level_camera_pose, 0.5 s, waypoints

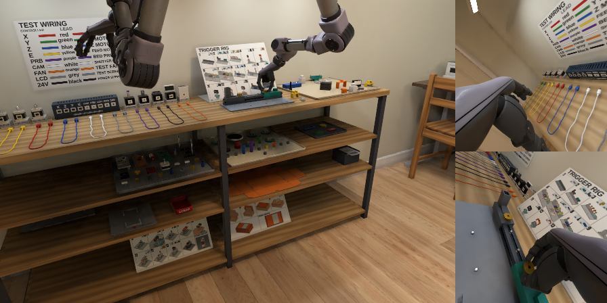R 180 325 1543, -1 100 0, -87 -1 49, 22, tips 15 28 124, 22 65 125, 5 64 125, -11 40 66, -27 38 59. L -462 96 1127, -25 97 -4, 97 25 -7, 96, tips 15 12 123, 26 -105 124, 5 -106 125, -16 -106 122, -40 -102 103. Base. Camera 1236, -2 39 92, 100 5 0
R545581636499600500413499549022t500500500i500500500m500500500r500500500l500500500 L385524532475597496597525493096t500500500i500500500m500500500r500500500l500500500 B500500500

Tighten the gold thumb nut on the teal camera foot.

R544582636500600500480500598005t501510497i500496499m500496499r500500497l500500498
